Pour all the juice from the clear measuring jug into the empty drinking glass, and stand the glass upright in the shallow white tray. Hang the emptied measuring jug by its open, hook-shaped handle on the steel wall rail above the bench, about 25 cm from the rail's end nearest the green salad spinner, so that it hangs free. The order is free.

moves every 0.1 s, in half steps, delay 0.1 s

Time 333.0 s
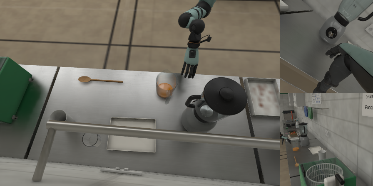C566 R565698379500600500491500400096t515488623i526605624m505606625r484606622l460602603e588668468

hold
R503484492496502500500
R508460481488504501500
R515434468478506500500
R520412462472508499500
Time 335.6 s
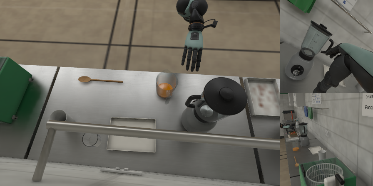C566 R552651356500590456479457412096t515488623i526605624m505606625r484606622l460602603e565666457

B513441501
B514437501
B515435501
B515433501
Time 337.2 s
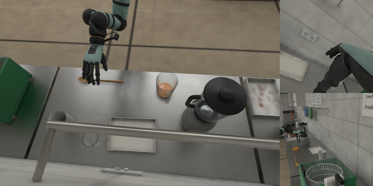C566 R443651341501590456481457412096t515488623i526605624m505606625r484606622l460602603e455666442

B505475501
B504482501
B502489500
hold
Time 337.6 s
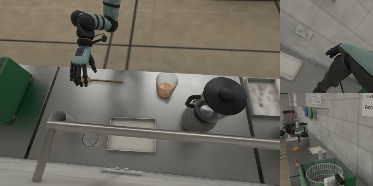C566 R432651339501590456481457412096t515488623i526605624m505606625r484606622l460602603e444666440

hold
hold
hold
hold
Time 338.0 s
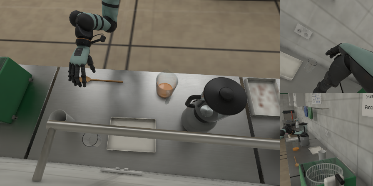C566 R431651339501590456481457412096t515488623i526605624m505606625r484606622l460602603e443666440

R500502500
R500510500e500510500
R500522500e500524498
R500534500e498534498
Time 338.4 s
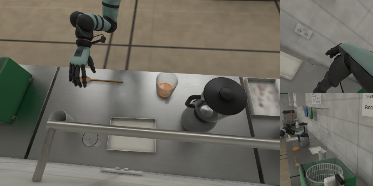C566 R431653339501590456481457412096t515488623i526605624m505606625r484606622l460602603e443666440

R500542500e502542502
R500552500e509548511
R500550500e507546509
R500542500e502542502
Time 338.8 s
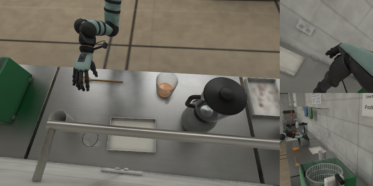C566 R431663339501590456481457412096t515488623i526605624m505606625r484606622l460602603e444676441

R500538500e500540500
R500540500e500540500
R500542500e502540502
R500538500e500538500
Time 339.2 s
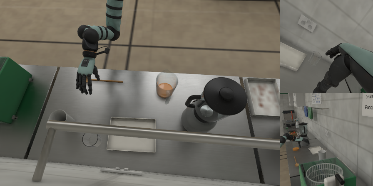C566 R430672339501590456481457412096t515488623i526605624m505606625r484606622l460602603e444685442

R500538500e500538500
R500540500e500540502
R500542500e500540500
R500538500e498540498
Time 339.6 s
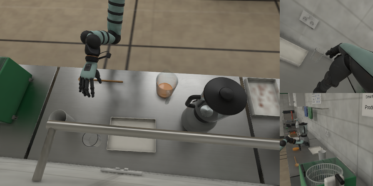C566 R431682339501590456481457412096t515488623i526605624m505606625r484606622l460602603e444694442

R500538500e498540498
R500540500e500542500
R500540500e500540498
R500538500e498538496
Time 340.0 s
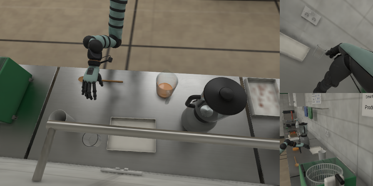C566 R431690339501590456481457412096t515488623i526605624m505606625r484606622l460602603e444703442

R500532500e493536491
R500522500e491526489
R500510498e495512492
hold
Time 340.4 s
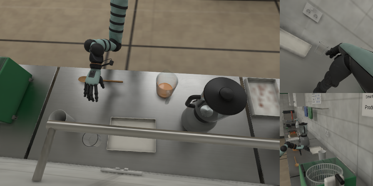C566 R431696339501590456481457412096t515488623i526605624m505606625r484606622l460602603e443711440

hold
R500502502
hold
R500500500
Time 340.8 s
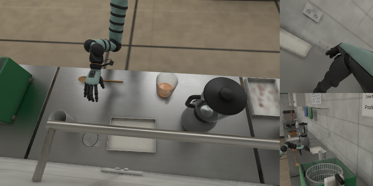C566 R431697339501590456481457412096t515488623i526605624m505606625r484606622l460602603e443711440

R512496479502496502500
R525490451506492503500
R527480415510492499500
R521472387511496491500
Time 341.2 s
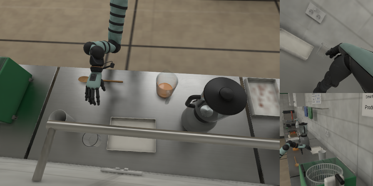C566 R434695331502591459484460410096t515488623i526605624m505606625r484606622l460602603e442708435

R505466375512504483500
R491462372516512476500
R477460380515518472500
R469462393515522470500
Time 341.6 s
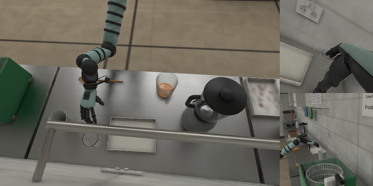C566 R434688304514594469475473407096t515488623i526605624m505606625r484606622l460602603e439691412

R460470408515528470500
R454478420513532471500
R455490434511530475500
R463510456510526483500
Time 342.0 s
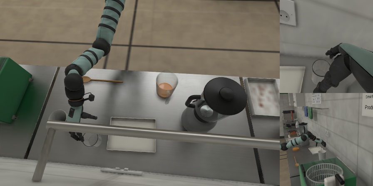C566 R426682284531592476452493412096t515488623i526605624m505606625r484606622l460602603e435668397

R475522474507518489500
R489520491502510496500
hold
hold
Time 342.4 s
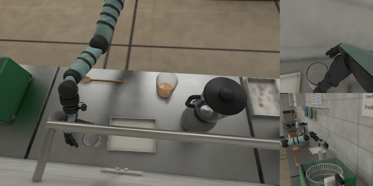C566 R422685279535591476443500418096t515488623i526605624m505606625r484606622l460602603e435659393

hold
R504522498
R508546495
R512554495
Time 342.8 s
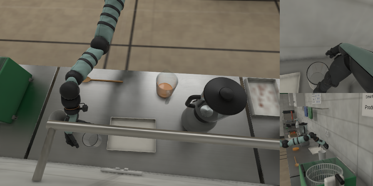C566 R422688279535591476443500418096t515488623i526605624m505606625r484606622l460602603e436661393

R513548491
R513542491
R511534493
R508520495
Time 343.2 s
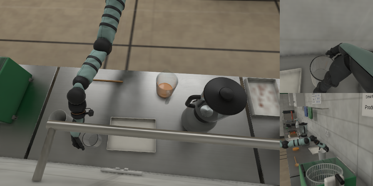C566 R425699277535591476443500418096t515488623i526605624m505606625r484606622l460602603e439663393

hold
hold
Rt500502501i500499501m500498500r500498500l500499501
Rt500505501i500495501m500495500r500495500l501497502
Rt500504501
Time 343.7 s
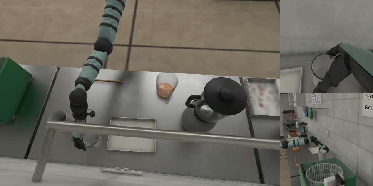C566 R426700277534591475443500418096t515488623i526605624m505606625r484606622l460602603e440664393

Rt500504501i500496500m500495500r500495500
Rt500506500i500505498m500495500r500495500l501496502
Rm500495500r500495500l501496502
Rt500499500m500495500r500495500l501496502
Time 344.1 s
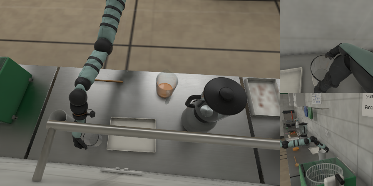C566 R426700277534591475443500418090t515494624i525597627m505600625r485599622l461598605e440664393

Rt500497500m500495500r500495500l501496502
Rm500495500r500495500l501496502
Rm500495500r500495500l501496501
Rm500495500r500495500l501496501
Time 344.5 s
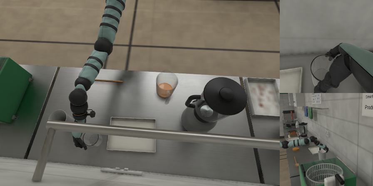C566 R426700277534591475443500418088t515493624i525599626m505593625r485593622l462592608e440664393

Rm500495500r500495500l501496501
Rm500495500r500495500l501496500
Rm500495500r500495500l500499499
Rt500502500i500504499m500499500r500503500l499505499
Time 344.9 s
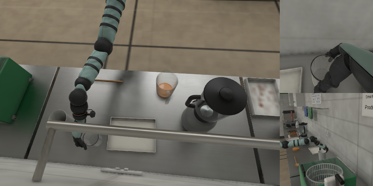C566 R426700277534591475443500418085t515494624i525599626m505588625r486587622l464583611e440664393

Rt500515502i500497501m500497500l498509498
Rt501529502i499489502m500494499
Rt501537500i499483503m500490498r500502500
Rt501530499i499486502m500486497
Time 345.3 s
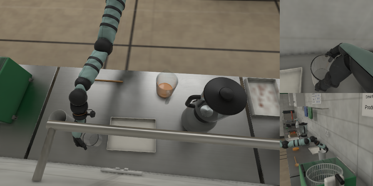C566 R426700277534591475443500418076t515502626i525597627m505589626r485589622l463588609e440664393

Rt501528498i499487501m500482497r500499500
Rl500499500
hold
Ri500491501
R502496500
R510476501500496500500
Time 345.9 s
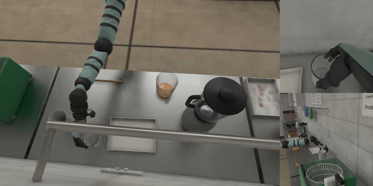C566 R426700277534591476443500418071t515505626i525592627m505589625r485589622l463589609e440664393

R524456500500492500500
R552450501500484500500
R587458507500474500500
R606470515500468500500
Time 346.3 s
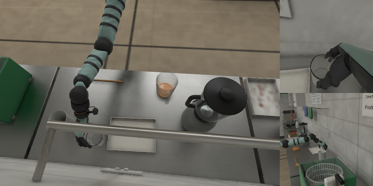C566 R435692278536591479450500413070t514505626i525592627m505588625r485589622l463589609e440662392

R613480521500466500500
R615482524500466500500
R614482528500466498500
R606494529500468498500t503527499i500491502
